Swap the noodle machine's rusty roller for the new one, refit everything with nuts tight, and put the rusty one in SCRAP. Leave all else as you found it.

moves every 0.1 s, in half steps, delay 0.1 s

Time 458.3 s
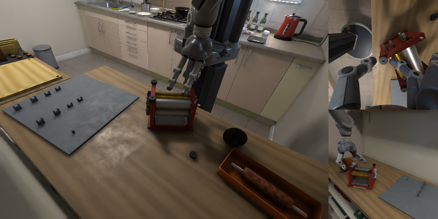C540 R534577392500600500451500413035t500469675i530625657m500528678r470625657e552442463

R500500500500402500500
R499500502500404500500
R500500500500404500500
R500500500500402500500
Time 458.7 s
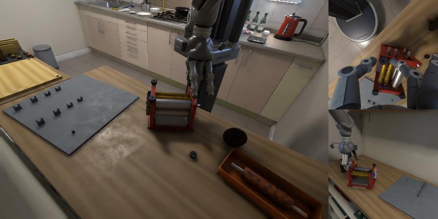C540 R534577392500600500525500403035t500469675i530625657m500528678r470625657e550442463

R500500500500402500500
R500500500500402500500e503500499
R498498499500402500500
R500498500500402500500
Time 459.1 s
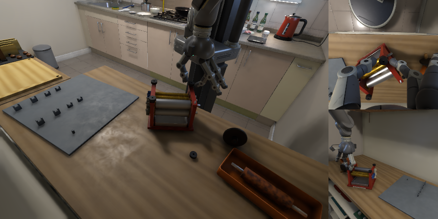C540 R534577392500600500585500447035t500469675i530625657m500528678r470625657e550442463

R498500499500404500500
R500500500500404500500
R500500500500406500500
R499500502500412500500
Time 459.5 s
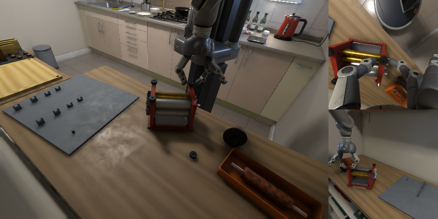C540 R534577391500600500598500520035t500469675i530625657m500528678r470625657e549442463

R500502500500420500500
R500502500500438500500
R500500500500460500500
R500500500500480500500
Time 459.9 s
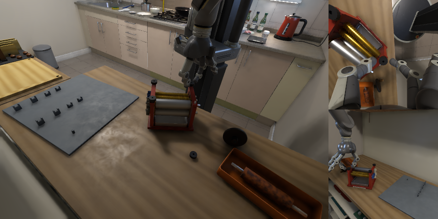C540 R534578391500600500569500572035t500469675i530625657m500528678r470625657e548442463

R500500500
hold
hold
Rt500508500m500493500
Rt500511500m500489500
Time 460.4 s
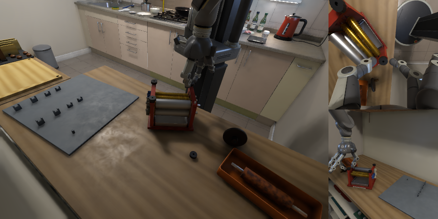C540 R534578391500600500562500578035t500469675i530625657m500528678r470625657e548442463

Rt500511500
Rt500505498i500498501m500492497r500498502
Rt500514494i500496504m500476489r500493506
Rt500524488i500493506m500462479
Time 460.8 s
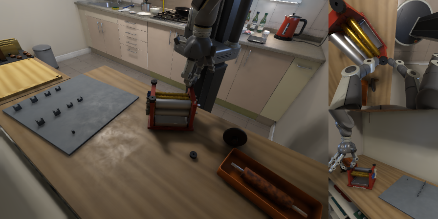C540 R534577391500600500563500578021t500477676i530624657m500522678r470625657e548442463

Rt500526487i500492506m500461478r500492506
Rt500527488i500492506m500459478r500492506
Rt500526488i500492506r500492506
Rt500521491i500492505m500466483r500492505
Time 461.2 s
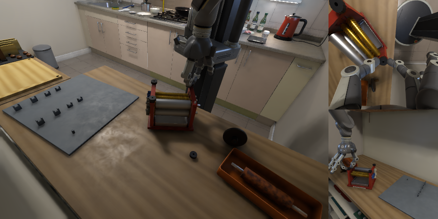C540 R533578392500600500563500578018t500478674i530615665m500520677r470616664e548442463

Rt500516494i500492505m500473489r500492505
Ri500514489r500515488
Ri500515488r500515489
Ri500515488r500515488
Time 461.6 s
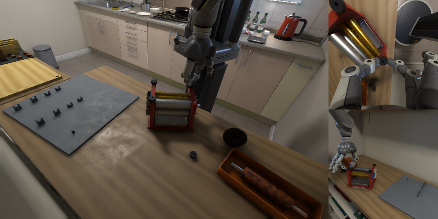C540 R534578392500600500563500578019t500478675i530611668m500520677r470610668e548442463

Ri500507494r500507494
hold
hold
hold
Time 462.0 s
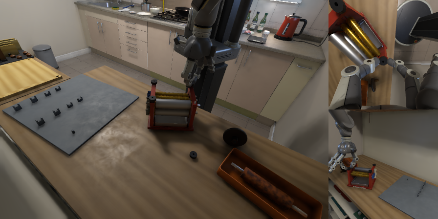C540 R534578392500600500563500578019t500478675i530627655m500520677r470626656e548442463

hold
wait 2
R500500500500516500500
R500500500500536500500
R500500500500560500500
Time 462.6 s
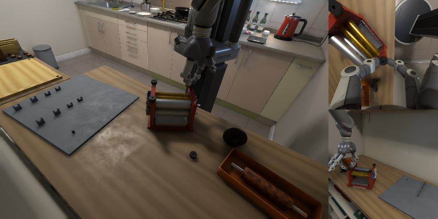C540 R534578392500600500569500572019t500478675i530626655m500520677r470626655e548442463

R500500500500580500500
R500500500500592500500
R500500500500596500500
R500500500500598500500e510500498
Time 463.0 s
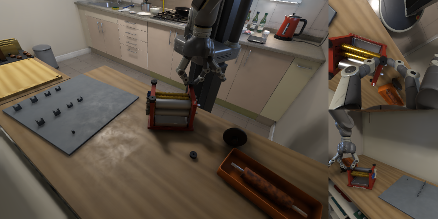C540 R534578392500600500599500517019t500478675i530626655m500520677r470626655e548442463

R500500500500598500500
R498500499500598500500
R498500499500598500500
R498500499500598500500
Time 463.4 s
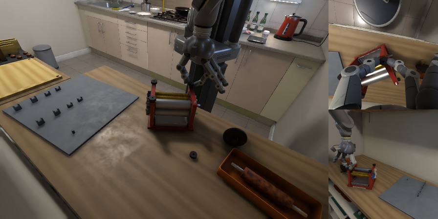C540 R534578391500600500583500444019t500478675i530626655m500520677r470626655e550442463

R497500501500598500500
R497500501500598500500
R499500502500598500500
R499500502500598500500
